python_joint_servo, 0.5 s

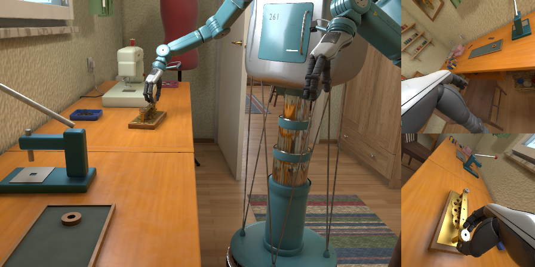R joints -34 52 24 74 103 -46 -71, 251 -586 83, 0 0 -100, 95 31 0, 33, tips 15 23 124, 24 70 125, 7 71 125. L joints 7 39 -4 132 24 -94 36, 406 318 270, 0 0 -100, -98 -19 0, 96, tips 15 12 123, 21 -106 124, 4 -106 125. Torso joints 421. Base. Camera 1171 758 413, -64 -71 -29, -75 66 2
right.servo_j([-0.587, 0.912, 0.413, 1.290, 1.801, -0.799, -1.234])
right.gripper.move(0.033)
right.move_thumb(0.015, 0.023, 0.124)
right.move_index(0.024, 0.070, 0.125)
right.move_middle(0.007, 0.071, 0.125)
left.servo_j([0.127, 0.683, -0.066, 2.308, 0.417, -1.642, 0.634])
left.gripper.move(0.096)
left.move_thumb(0.015, 0.012, 0.123)
left.move_index(0.021, -0.106, 0.124)
left.move_middle(0.004, -0.106, 0.125)
torso.move(0.421)
base.move(0.000, 0.000, 0.000)

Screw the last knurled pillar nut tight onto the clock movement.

right.servo_j([0.070, 1.003, 0.002, 0.704, 1.747, -1.481, -2.148])
left.servo_j([0.124, 0.684, -0.066, 2.307, 0.416, -1.640, 0.634])
